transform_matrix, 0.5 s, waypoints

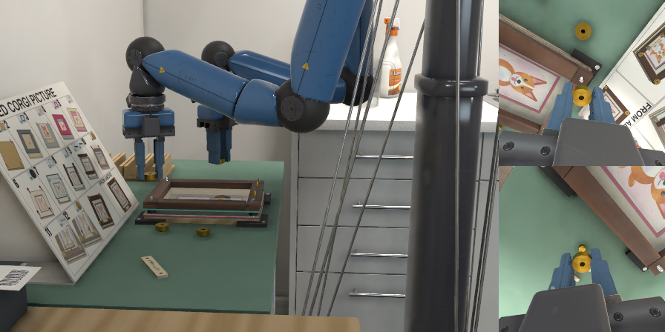R 350 -141 82, 0 -1 -100, 57 82 -1, 24. L 461 80 100, 0 1 -100, 94 35 0, 25. Base. Camera 177 1348 418, 7 -97 -23, -100 -7 0
right matrix: -0.820 0.572 -0.001 0.350 0.572 0.820 -0.006 -0.141 -0.002 -0.006 -1.000 0.082; gripper: 0.024
left matrix: -0.349 0.937 -0.004 0.461 0.937 0.349 0.008 0.080 0.009 -0.001 -1.000 0.100; gripper: 0.025
base: 0.000 0.000 0.000

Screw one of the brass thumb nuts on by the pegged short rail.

right matrix: -0.966 0.257 -0.003 0.269 0.257 0.966 -0.005 -0.085 0.001 -0.006 -1.000 0.108; gripper: 0.013
left matrix: -0.349 0.937 -0.004 0.461 0.937 0.349 0.008 0.080 0.008 -0.001 -1.000 0.100; gripper: 0.013
